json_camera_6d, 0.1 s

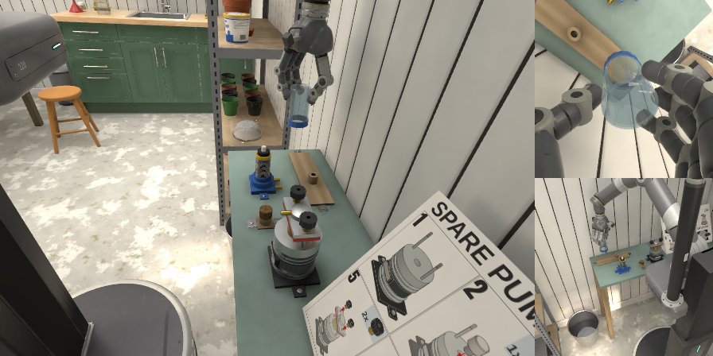R 92 -228 745, -8 79 61, -72 -47 51, 50, tips 0 -34 176, 30 26 177, 0 40 179, -30 26 176. Base. Camera 481, 6 -81 -59
{"arm": {"position": [0.092, -0.228, 0.745], "rotation": [-0.690, 0.398, -0.605, -0.720, -0.469, 0.512], "gripper": 0.050, "thumb": [0.000, -0.034, 0.176], "index": [0.030, 0.026, 0.177], "middle": [0.000, 0.040, 0.179], "ring": [-0.030, 0.026, 0.176]}, "base": [0.000, 0.000, 0.000]}

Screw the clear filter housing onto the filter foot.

{"arm": {"position": [0.059, -0.209, 0.712], "rotation": [-0.485, 0.481, -0.730, -0.869, -0.360, 0.340], "gripper": 0.035, "thumb": [0.000, -0.024, 0.173], "index": [0.030, 0.026, 0.176], "middle": [0.000, 0.025, 0.176], "ring": [-0.030, 0.027, 0.176]}, "base": [0.000, 0.000, 0.000]}
